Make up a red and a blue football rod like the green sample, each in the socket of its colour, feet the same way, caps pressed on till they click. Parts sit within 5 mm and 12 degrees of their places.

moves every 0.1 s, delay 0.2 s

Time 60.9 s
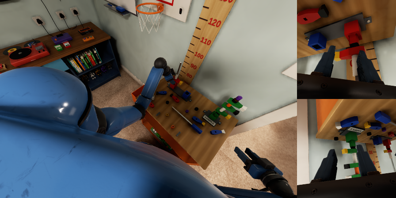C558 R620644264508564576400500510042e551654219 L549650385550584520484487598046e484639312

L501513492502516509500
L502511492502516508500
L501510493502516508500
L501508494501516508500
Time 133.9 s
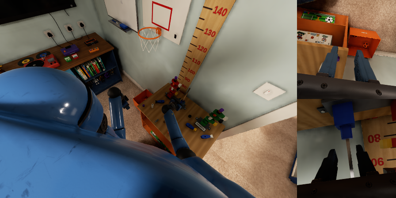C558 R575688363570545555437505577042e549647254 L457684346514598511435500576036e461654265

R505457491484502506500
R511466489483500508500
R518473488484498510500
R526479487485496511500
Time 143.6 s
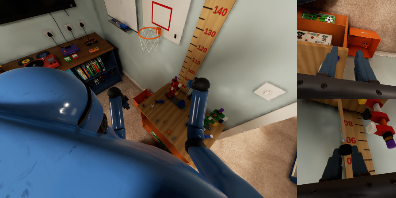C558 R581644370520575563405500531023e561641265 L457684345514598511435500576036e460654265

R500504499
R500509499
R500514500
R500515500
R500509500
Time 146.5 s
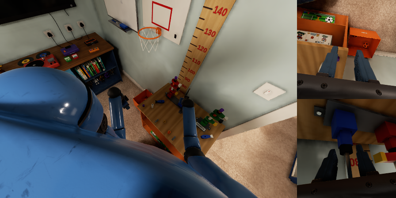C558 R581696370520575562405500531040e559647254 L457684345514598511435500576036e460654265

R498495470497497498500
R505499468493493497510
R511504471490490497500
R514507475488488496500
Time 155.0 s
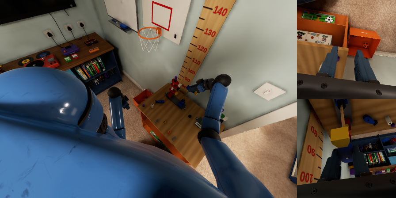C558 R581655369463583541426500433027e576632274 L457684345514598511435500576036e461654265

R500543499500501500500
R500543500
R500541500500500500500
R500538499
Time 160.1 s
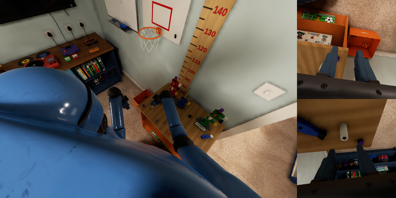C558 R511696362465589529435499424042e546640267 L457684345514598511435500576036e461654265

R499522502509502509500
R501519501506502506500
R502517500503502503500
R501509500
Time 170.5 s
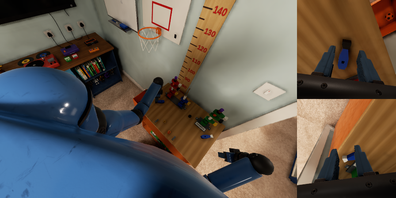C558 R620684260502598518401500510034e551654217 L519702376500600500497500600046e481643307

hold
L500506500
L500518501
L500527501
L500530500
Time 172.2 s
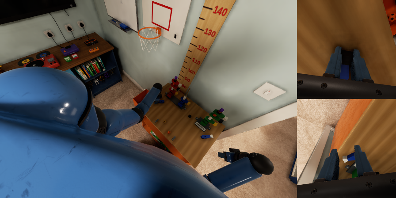C558 R620684260502598518401500511034e551654217 L519719377500600500497500600023e482642309

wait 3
L500487500
L500472501501499500500
L503460507503495498500
L505453513505489496500
L505450516506486495500
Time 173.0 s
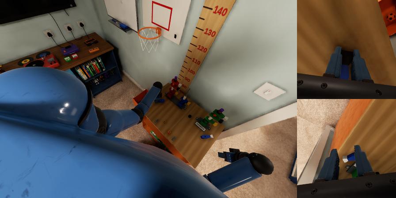C558 R620684259502598517401500511034e551654217 L519713377500600501496499600023e481643307

L505450515506485495500
L504450513506484495500
L502450511507484494500
L501451508506484493500
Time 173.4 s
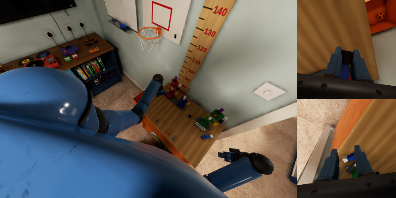C558 R620684260502598517401500511034e551654217 L522691383506599510477492597023e480643307

L500454505505484493500
L502458502504484493500
L505463501503483493500
L509469500501483493500
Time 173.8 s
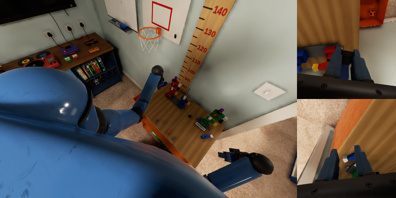C558 R620684260502598517401500511034e551654217 L522670387512597521453487587023e481642308

L512473499500483493500
L515477499499483494500
L517481498497484494500
L519484498496484494500
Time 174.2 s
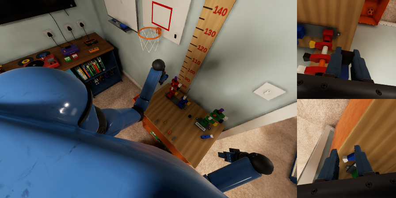C558 R620684260502598517401500511034e551654217 L526655387515595528430491571023e483641311

L521487497496483494500
L523489497495483494500
L524491496494484495500
L526493495494484496500
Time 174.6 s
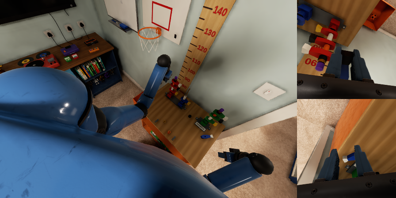C558 R620684259502598517401500511034e551654217 L534648386517595527414501551023e488637314

L528494495494483497500
L529495494494483497500
L529496492493484497500
L529498491493484498500
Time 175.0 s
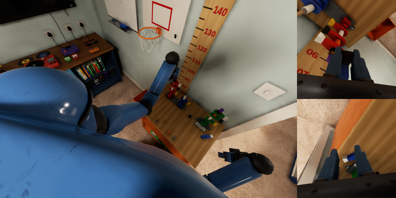C558 R620684260502598517401500511034e551654217 L546645384516596522404510527023e496632317

L530498490493483499500
L530498488493483499500
L530498486494483500500
L529499485494483501500
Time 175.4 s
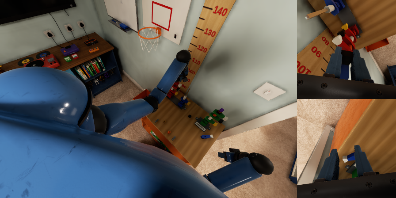C558 R620684259502598517401500511034e551654217 L559644380514598516401514500023e504625319

L529498484494483501500
L528498483494483501500
L526498481495483501500
L525499480495482502500
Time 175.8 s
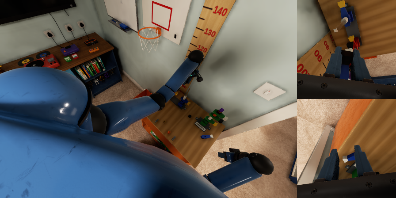C558 R620684260502598517401500511034e551654217 L572643374509599509404511473023e513618319

L525499479496483503500
L522500479496484503500
L519502480497485502500
L514505485498489502500
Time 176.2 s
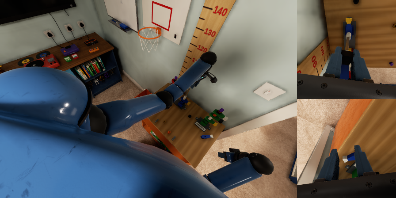C558 R620684259502598517401500511034e551654217 L584643365504600504415505448023e521610317

L509507490499493502500
L504505496
hold
hold
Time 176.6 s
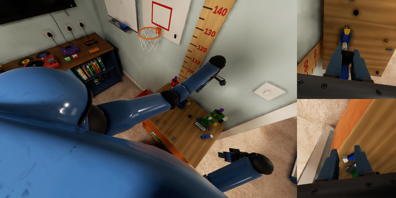C558 R620684260502598517401500511034e551654217 L590645358500600501425500434023e526606314

hold
L499505499
L499512499
L500516499
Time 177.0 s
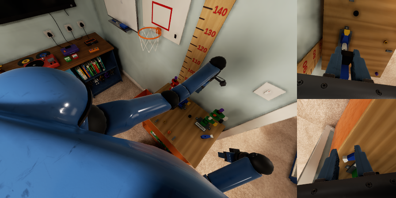C558 R620684259502598517401500511034e551654217 L590646358500600500425500434023e526606314

L500515500
L500510500
hold
hold
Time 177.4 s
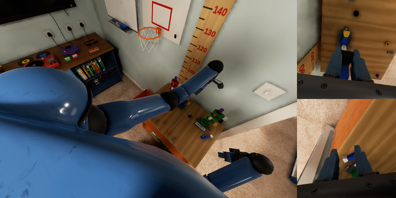C558 R620684260502598517401500511034e551654217 L590652358500600500425500434023e525608313

hold
L500514500
L500530500
L499539500
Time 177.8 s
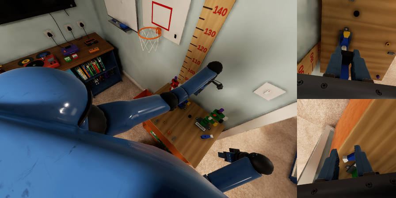C558 R620684260502598518401500511034e551654217 L590654358500600501425500434023e525608313

L500539500
L500534500
L500526500500500499515
L500516500
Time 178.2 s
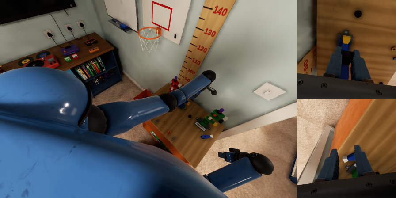C558 R620684259502598517401500511034e551654217 L590671358499600500425500434023e524610313

L500507500
L500502500
hold
hold
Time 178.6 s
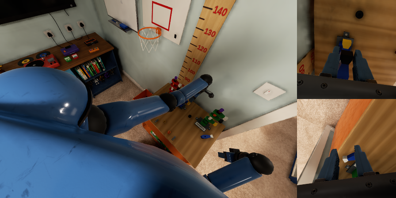C558 R620684260502598517401500511034e551654217 L590677358500600500425500434036e524610313

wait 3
L508496491
L515494480
L511502470
L501514464500500500504
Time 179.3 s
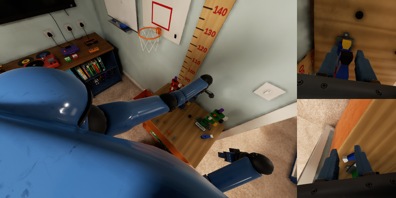C558 R620684259502598517401500511034e551654217 L591676356500600500425500434038e525610312

L489522463
L478525464
L470525465
L468522465
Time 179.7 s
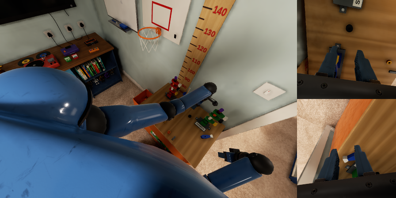C558 R620684260502598518401500511034e551654217 L592681342500600500425501434038e522620304

L465518466
L463515467
L461512468
L460509469
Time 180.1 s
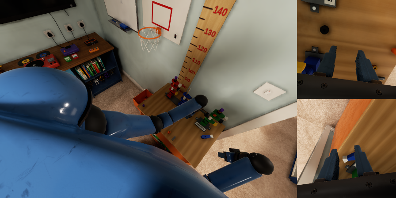C558 R620684259502598517401500511034e551654217 L579691326501600500425501434042e506638291

L459507470
L458505471
L460505474
L465506478499501501500
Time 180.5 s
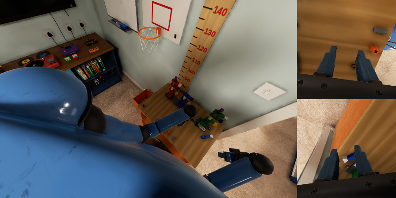C558 R620684260502598518401500511034e551654217 L561695313501600501425501434042e488649281

L475508484
L484509490
L493506496
L498502499
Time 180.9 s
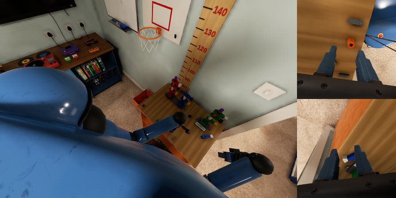C558 R620684260502598518401500511034e551654217 L546698303500600500425500434042e473653274

hold
hold
L501512500
L501525500
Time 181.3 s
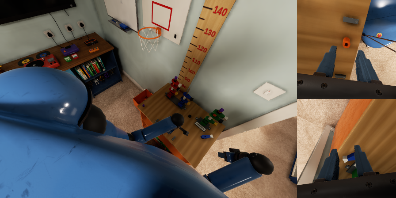C558 R620684260502598517401500511034e551654217 L544699302500600500425500434042e470653273

L500531500
L500530500
L499524500
L499517500
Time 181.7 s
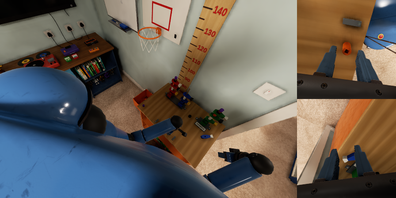C558 R620684260502598517401500511034e551654217 L544710302500600500425499434042e470653273

L500509500
hold
L500499500
L500499500501500500460
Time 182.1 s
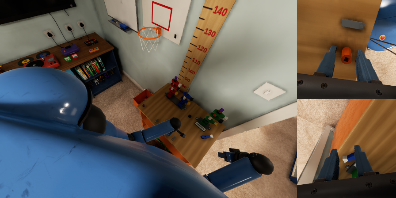C558 R620684260502598518401500511034e551654217 L544716302500600500425500434042e470653273

L500500500500500500460
L500500500500500500460
hold
L500499499500500500467
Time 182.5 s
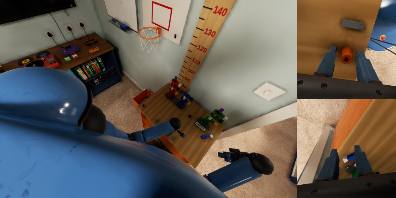C558 R620684260502598518401500511034e551654217 L544716302500600500425500434040e470653273

hold
hold
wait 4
L500487500
L502474502
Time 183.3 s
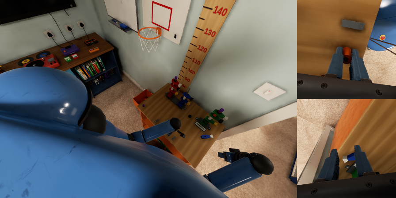C558 R620684260502598518401500511034e551654217 L544716302500600500425500434018e470653273

L513468511500498500500
L526468521500496499500
L532469527500495499500
L533470529501495499500
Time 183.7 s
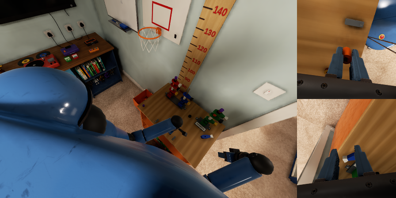C558 R620684260502598518401500511034e551654217 L546707304500600500425500433018e472653274

L532469530501495499500
L530468530501495499500
L527466530501496499500
L525465531501496499500
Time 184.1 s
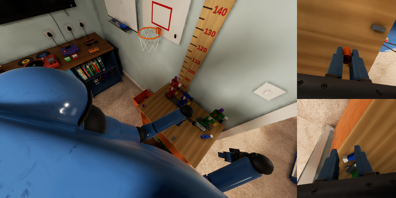C558 R620684259502598517401500511034e551654217 L560693316502600501431502428018e488648282

L523464531501495499500
L522464532501495499500
L519463533500496499500
L517462533500496499500
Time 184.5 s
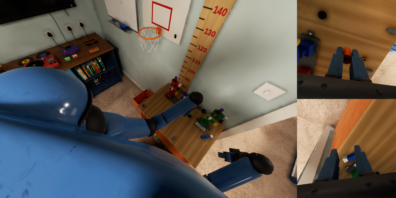C558 R620684260502598518401500511034e551654217 L572678330503600502436504423018e502640292

L514462533500496500500
L512462535501497500500
L509463537500497500500
L506465538
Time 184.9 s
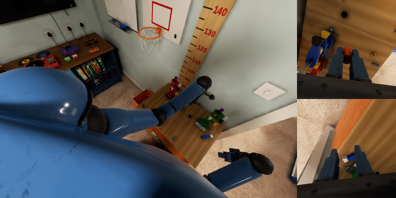C558 R620684260502598518401500511034e551654217 L579662345504600502441504419018e513628303

L502468537500498501500
L499474533500498501500
L496486525499499502500
L495498515499499502500
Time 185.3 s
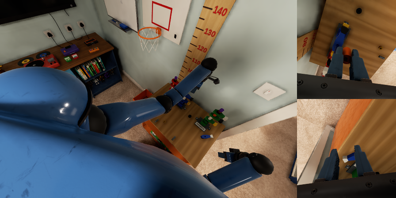C558 R620684259502598518401500511034e551654217 L582646361503600502444503417018e520614315

L497502507499499501500
hold
hold
hold
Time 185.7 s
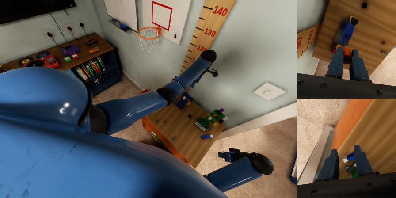C558 R620684259502598517401500511034e551654217 L581643369500600500445500416018e521607320

hold
L500506499
L500512500
L500516500
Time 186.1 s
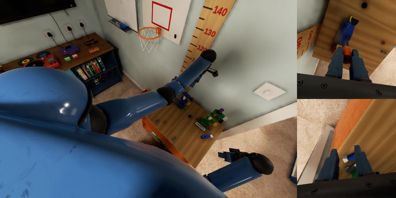C558 R620684260502598518401500511034e551654217 L581644369500600500445500416018e521607320

L500516500
L499510499
hold
L500500500
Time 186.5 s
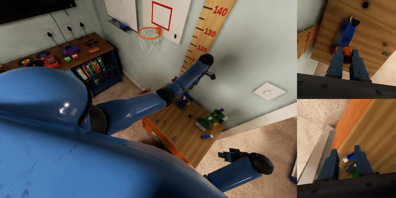C558 R620684259502598517401500511034e551654217 L581650369500600500445500416018e521609319

hold
hold
L500511500
L500523500
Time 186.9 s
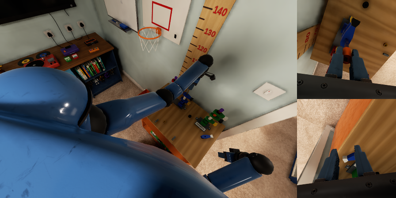C558 R620684260502598518401500511034e551654217 L581651369500600500445500416018e520609319

L499530500
L500530500
L500527500
L500521500500500500516
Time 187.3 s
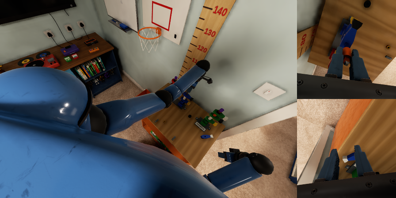C558 R620684260502598517401500511034e551654217 L581661369500600500445500416018e519611318

L500513500
L500506500
hold
hold
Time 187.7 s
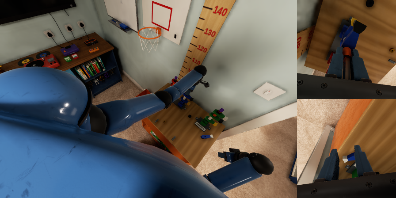C558 R620684260502598517401500511034e551654217 L581669369500600500445500416018e519612318

hold
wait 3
R502502503500495500512 L511496493
R505505507499490501500 L520492485500501500500
R507507509499486501500 L514492478501506499500
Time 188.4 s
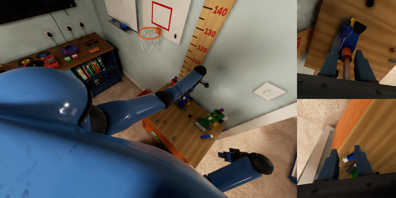C558 R620684260502598517401500511034e551654217 L581669369500600500445500416034e519612318

R508508511499484501500 L500495476501512498500
R508508512500483501500 L479500480500516497500
R507507512500482501500 L462503488500518497500
R506506512500482501500 L452508501501519498500
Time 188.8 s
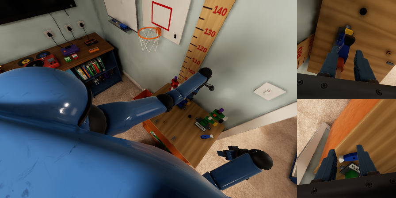C558 R622687264497599516400498491046e556654219 L585667360501600501438501422034e520615313

R506506513500482501500 L449510512501519499500
R507507513500482501500 L449512516501518499500
R507507513500483501500 L449512516501517499500
R506506513500483501500 L448512514501517499500
